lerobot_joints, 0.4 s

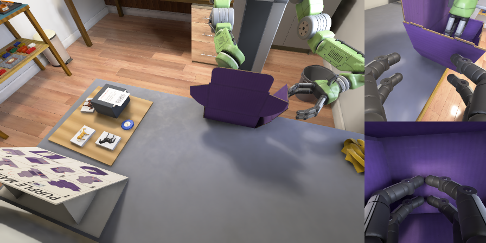R joints -15 12 45 43 43 -124 -31, 568 -62 15, 1 0 -100, 0 100 0, 1, tips 18 -9 144, 18 8 144, -18 10 144, -18 -10 144. L joints 30 -17 60 52 102 -110 42, 547 201 98, 48 -79 -40, -85 -53 3, 76, tips 19 46 147, 18 -46 146, -18 -46 146, -18 46 147. Torso joints 664. Base. Camera 1114 -32 645, -55 -22 -81, -31 95 -4
{"right_j1.pos": -15.4, "right_j2.pos": 12.4, "right_j3.pos": 45.2, "right_j4.pos": 42.8, "right_j5.pos": 43.5, "right_j6.pos": -124.4, "right_j7.pos": -30.8, "right_grip.pos": 1, "right_thumb_x.pos": 18.4, "right_thumb_y.pos": -8.8, "right_thumb_z.pos": 143.6, "right_index_x.pos": 18.4, "right_index_y.pos": 8.3, "right_index_z.pos": 143.9, "right_middle_x.pos": -18.4, "right_middle_y.pos": 9.7, "right_middle_z.pos": 144.1, "right_ring_x.pos": -18.4, "right_ring_y.pos": -9.7, "right_ring_z.pos": 144.1, "left_j1.pos": 29.9, "left_j2.pos": -16.6, "left_j3.pos": 59.5, "left_j4.pos": 51.5, "left_j5.pos": 102.3, "left_j6.pos": -110.3, "left_j7.pos": 42.0, "left_grip.pos": 60, "left_thumb_x.pos": 18.8, "left_thumb_y.pos": 46.2, "left_thumb_z.pos": 147.2, "left_index_x.pos": 18.4, "left_index_y.pos": -46.0, "left_index_z.pos": 146.4, "left_middle_x.pos": -18.4, "left_middle_y.pos": -46.0, "left_middle_z.pos": 146.5, "left_ring_x.pos": -18.4, "left_ring_y.pos": 45.9, "left_ring_z.pos": 146.6, "t1.pos": 664.3, "forward.pos": 0.0, "left.pos": 0.0, "turn_left.pos": 0.0}

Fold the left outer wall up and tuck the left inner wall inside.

{"right_j1.pos": -15.4, "right_j2.pos": 12.2, "right_j3.pos": 44.4, "right_j4.pos": 42.8, "right_j5.pos": 43.0, "right_j6.pos": -123.4, "right_j7.pos": -31.3, "right_grip.pos": 9, "right_thumb_x.pos": 18.5, "right_thumb_y.pos": -13.7, "right_thumb_z.pos": 145.5, "right_index_x.pos": 18.4, "right_index_y.pos": 13.7, "right_index_z.pos": 145.7, "right_middle_x.pos": -18.4, "right_middle_y.pos": 13.8, "right_middle_z.pos": 145.9, "right_ring_x.pos": -18.4, "right_ring_y.pos": -13.9, "right_ring_z.pos": 145.9, "left_j1.pos": 22.9, "left_j2.pos": -12.3, "left_j3.pos": 66.4, "left_j4.pos": 41.2, "left_j5.pos": 99.5, "left_j6.pos": -117.0, "left_j7.pos": 73.4, "left_grip.pos": 60, "left_thumb_x.pos": 18.2, "left_thumb_y.pos": 46.3, "left_thumb_z.pos": 147.1, "left_index_x.pos": 18.4, "left_index_y.pos": -45.8, "left_index_z.pos": 147.0, "left_middle_x.pos": -18.4, "left_middle_y.pos": -45.9, "left_middle_z.pos": 147.0, "left_ring_x.pos": -18.4, "left_ring_y.pos": 46.4, "left_ring_z.pos": 147.2, "t1.pos": 663.7, "forward.pos": 0.0, "left.pos": 0.0, "turn_left.pos": 0.0}
